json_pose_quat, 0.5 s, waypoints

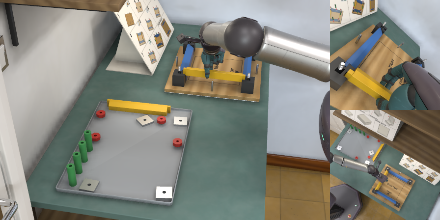R 508 -365 875, -2 1 -100, 0 -100 -1, 21, tips 15 28 124, 23 65 125, 7 65 126, -10 42 56, -22 42 51. Base. Camera 391 1155 1755, 15 -81 -57, -98 -18 0
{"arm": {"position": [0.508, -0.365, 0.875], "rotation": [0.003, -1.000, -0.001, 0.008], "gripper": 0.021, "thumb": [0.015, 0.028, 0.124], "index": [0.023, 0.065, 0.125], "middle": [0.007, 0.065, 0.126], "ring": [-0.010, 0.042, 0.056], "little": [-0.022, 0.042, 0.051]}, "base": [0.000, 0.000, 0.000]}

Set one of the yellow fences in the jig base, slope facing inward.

{"arm": {"position": [0.509, -0.365, 0.860], "rotation": [0.003, -1.000, -0.001, 0.012], "gripper": 0.007, "thumb": [0.018, 0.052, 0.115], "index": [0.022, 0.052, 0.121], "middle": [0.005, 0.051, 0.119], "ring": [-0.010, 0.043, 0.056], "little": [-0.021, 0.041, 0.051]}}
